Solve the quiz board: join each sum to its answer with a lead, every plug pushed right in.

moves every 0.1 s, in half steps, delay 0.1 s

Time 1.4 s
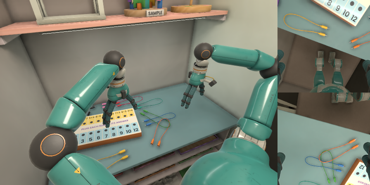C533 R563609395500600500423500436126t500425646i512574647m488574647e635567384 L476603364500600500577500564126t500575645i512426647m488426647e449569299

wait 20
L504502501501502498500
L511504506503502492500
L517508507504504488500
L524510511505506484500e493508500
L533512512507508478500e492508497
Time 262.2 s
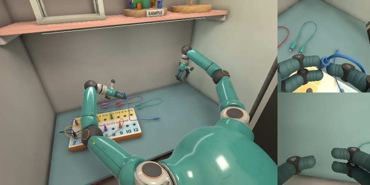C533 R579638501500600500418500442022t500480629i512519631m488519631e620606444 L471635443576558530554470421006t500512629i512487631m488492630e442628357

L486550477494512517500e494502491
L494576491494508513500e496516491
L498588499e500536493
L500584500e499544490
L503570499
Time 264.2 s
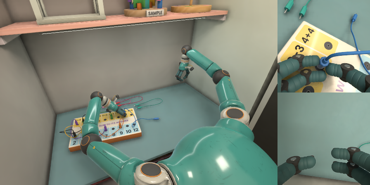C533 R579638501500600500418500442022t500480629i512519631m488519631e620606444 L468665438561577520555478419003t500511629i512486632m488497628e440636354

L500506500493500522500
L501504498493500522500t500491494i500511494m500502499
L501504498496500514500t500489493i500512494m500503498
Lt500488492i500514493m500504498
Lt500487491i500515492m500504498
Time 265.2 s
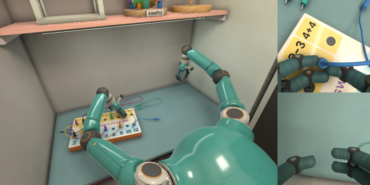C533 R579638501500600500418500442022t500480629i512519631m488519631e620606444 L468666438545588518558486420000t500510629i512486632m488501626e441632355

L500520500
L500524500
L500522500
L498522499
Lt500488493i500515493m500503498
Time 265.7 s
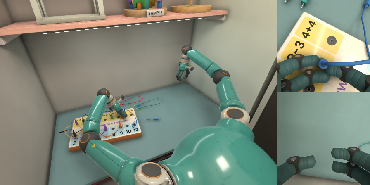C533 R579638501500600500418500442022t500480629i512519631m488519631e620606444 L468667438544588520558489420000t500510629i512486631m488501626e440633354

L498516499t500496498i500506498m500501499
L498510499t500501500i500499500m500499500
L498502499t500502500i500498500m500498500
L500490500t500504500i500496500m500497500
L502478501t500505500i500496500m500495500
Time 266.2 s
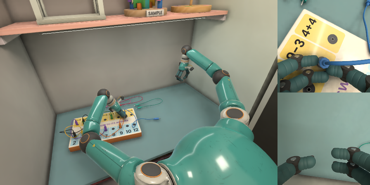C533 R579638501500600500418500442022t500480629i512519631m488519631e620606444 L468669437543588519559488420002t500511629i512485632m488500626e440633354

L502474501500500496500t500511500i500489499m500483502
L497478505503500476500t500515501i500486499m500477503
L494482510507502455500i500491499m500479503
L494486513509502444500i500497500
L497486512510500447500m500493502
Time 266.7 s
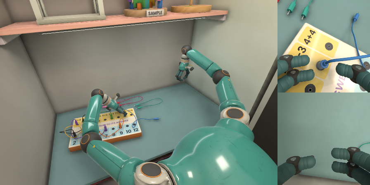C533 R579638501500600500418500442022t500480629i512519631m488519631e620606444 L468662439562575521554478419037t500528630i512471631m488477629e440634354

L498492506504500467500m500497501
L499498502502500489500
Lm500499500
Lt500500499
L498498499
L489482495
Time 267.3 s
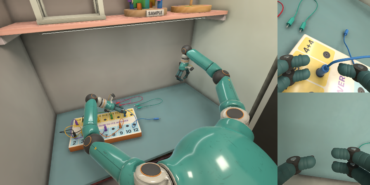C533 R579638501500600500418500442022t500480629i512519631m488519631e620606444 L468660440576560524549470418040t500529630i512472631m488472630e443638355

L476462489e489470498
L458432480
L445408474
L442398472
L450398475502504501500t500496500i500505500m500504500
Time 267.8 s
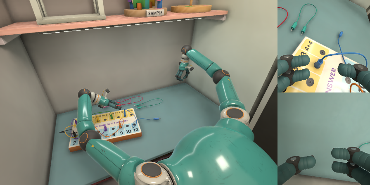C533 R579638501500600500418500442022t500480629i512519631m488519631e620606444 L459646436576560524549471418040t500529629i512472631m488472631e440629354

L483418486518518509500t500495500m500505500
L520442498536534518500i500505500m500505500
L540464504545542522500t500497500i500505500m500505500
L546474506548544521500t500498500i500505500m500505500
L549484505548544521500t500498500i500503500
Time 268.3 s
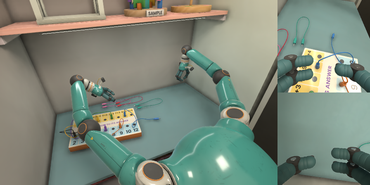C533 R579638501500600500418500442022t500480629i512519631m488519631e620606444 L457626433574564522531496405030t500524629i512478631m488478630e441617357

L552488504545546522500t500497500m500502500e503500502
L552490504544548521500t500500499i500502500e507498504
L553492506545548519500t500496498i500505498m500504498
L556498505545548519500t500499500i500501500m500501500
L554500504545548519500t500498501i500499500m500499500
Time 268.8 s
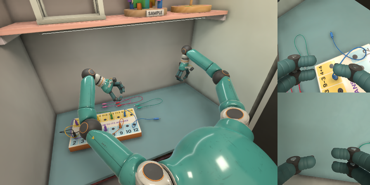C533 R579638501500600500418500442022t500480629i512519631m488519631e620607444 L470623434570569519490536407024t500522629i512481631m488481630e443618358

L554504504543550518500t500500501m500498501
L556506505540550519500
L556510505542550520500
L556512505540552519500
L556516505539554518500
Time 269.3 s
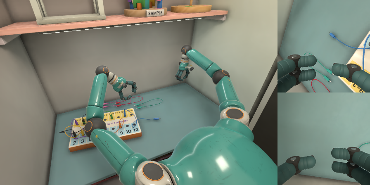C533 R579638501500600500418500442022t500480629i512519631m488519631e620607444 L487625436564575517440563450022t500520629i512481630m488481630e447620362

L555518507539554518500
L553522506540554516500e517508514
L554526504540554516500
L556532505537556516500
L554536504535556515500
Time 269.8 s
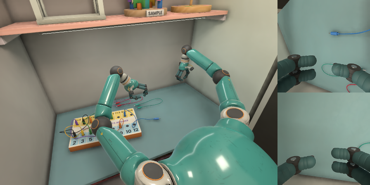C533 R579638501500600500418500442022t500480629i512519631m488519631e620606444 L502630437559580514419558511022t500520629i512481630m488481630e452623367

L553542506535556515500
L552550504535558515500
L550560503534558514500
L547572504534558514500
L538590503530554512500
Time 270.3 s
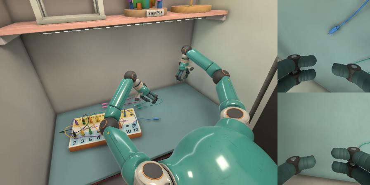C533 R579638501500600500418500442022t500480629i512519631m488519631e620606444 L517643438553584510435533569022t500520629i512481630m488481630e459629372

L532602502526550512500
L518586502516530508500e506538494
L507558500
L500530500502502501500
L500510500500500500500
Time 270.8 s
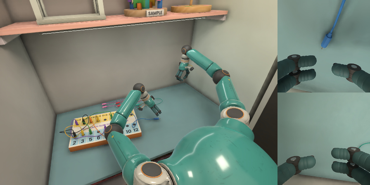C533 R579638501500600500418500442022t500480629i512519631m488519631e620606444 L524666439549587509461513591022t500520629i512481630m488481630e463640371

hold
L500498500
L500500500
L500510500500502500500
L500524500499506497500
L501534498500510496500
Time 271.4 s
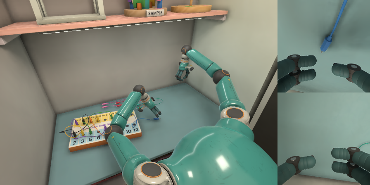C533 R579638501500600500418500442022t500480629i512519631m488519631e620606444 L524668439549587508462513591022t500520629i512481630m488481630e463641371

L502536497500512496500
L501534498499510497500
L500530500500506500500
L500524500
L500520500500500500500
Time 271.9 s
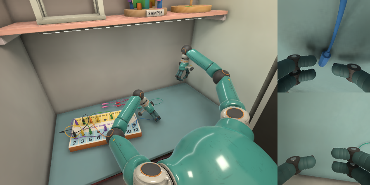C533 R579638501500600500418500442022t500480629i512519631m488519631e620606444 L524677438552585504470514594022t500520629i512481630m488481630e464646370

L500512500
hold
Lt500495500i500503501m500504500
Lt500494500i500504501m500505500
Lm500505500
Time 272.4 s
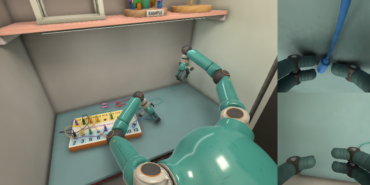C533 R579638501500600500418500442022t500480629i512519631m488519631e620606444 L524679438552585504470514594019t500518629i512482630m488483630e464648370

Lt500497500i500505500m500505500
Lt500498500i500505500m500505500
Lt500497500m500499500
Lt500501500i500499501m500501500
Lt500496496i500503498m500505497
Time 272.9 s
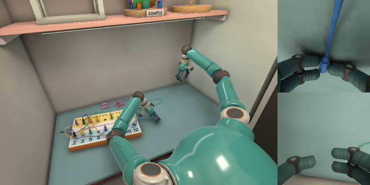C533 R579638501500600500418500442022t500480629i512519631m488519631e620606444 L524679438552585504470514594010t500514630i512487630m488487631e464648370

Lt500490493i500508496m500511495
Lt500486490i500512493m500513492
Li500512494m500513493
Lt500485491i500511495
Lm500513494
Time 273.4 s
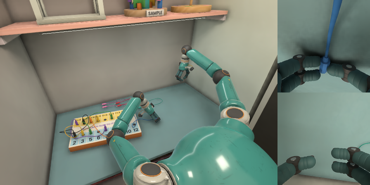C533 R579638501500600500418500442022t500480629i512519631m488519631e620606444 L524679438552585504470514594008t500513629i512488629m488488630e464648370

Lt500486491i500509496m500512495
L500500500t500487492
L500494500t500489492i500508496m500511495
L500484500t500489493i500507497m500510496
L500462500t500492495i500504498m500507497
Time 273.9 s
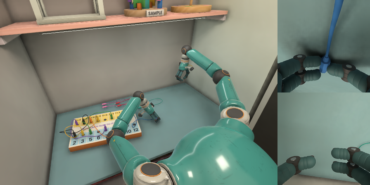C533 R579638501500600500418500442022t500480629i512519631m488519631e620606444 L524678438552585504470514594008t500513630i512489629m488489630e464647370

L498450499t500494496i500503499m500505498
L500464500i500502499
hold
Lt500495496m500504498
hold
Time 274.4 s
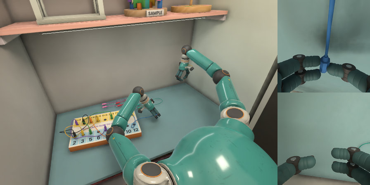C533 R579638501500600500418500442022t500480629i512519631m488519631e620606444 L524671438552585504470514594008t500513630i512488630m488489631e464643371

L498496499
L497480501t500494496m500505497
L492456497502500504500t500493496i500505498m500506497
L477428492512502515500
L456408484521504527500
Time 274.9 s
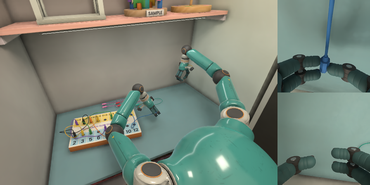C533 R579638501500600500418500442022t500480629i512519631m488519631e620606444 L522664438550587505470511595008t500514629i512488630m488489631e463641372

L436408478524504537500e455424485
L420420473525506542500
L410436471524508544500i500504498
L403446466523508546500e445430456
L398458466520508546500m500506498e441432444
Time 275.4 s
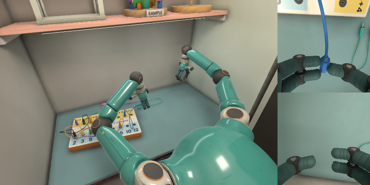C533 R579638501500600500418500442022t500480629i512519631m488519631e620606444 L501643431516595525477479595008t500514629i512488630m488489631e452623367

L396464467519510545500e445432437
L394472466514510545500e447448431
L392478464513508544500
L392484464513508544500m500505497
L392488464510510544500t500495497m500501500
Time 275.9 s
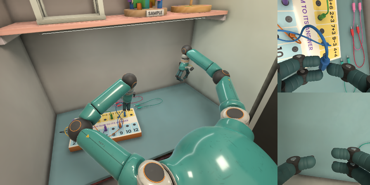C533 R579638501500600500418500442022t500480629i512519631m488519631e620606444 L471634422479589541499458591005t500513629i512488630m488493629e437608349

L392494464508508543500m500498501
L389498465507508545500m500497502
L389502465504508543500t500497498
L389508465501506543500
L393518467501506543500i500505498
